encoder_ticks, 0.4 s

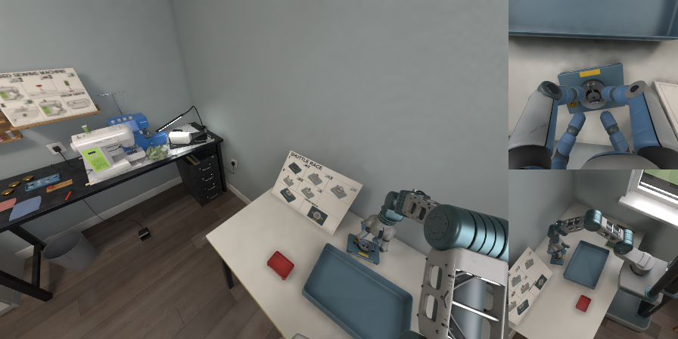R joints 10 -27 44 87 0 48 -32, 652 105 834, 1 0 -100, 65 76 1, 41, tips 0 -30 157, 31 0 157, 0 30 158, -32 0 157. Torso joints 581. Base. Camera 3 221 1565, 58 53 -62, 67 -74 0
2157,1745,2546,3042,2045,2600,1684,41,0,-30,157,31,0,157,0,30,158,-32,0,157,581,0,0,2048

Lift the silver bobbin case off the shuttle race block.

2135,1771,2545,3029,2049,2619,2015,19,0,-18,158,18,0,158,0,18,157,-21,0,157,581,0,0,2048
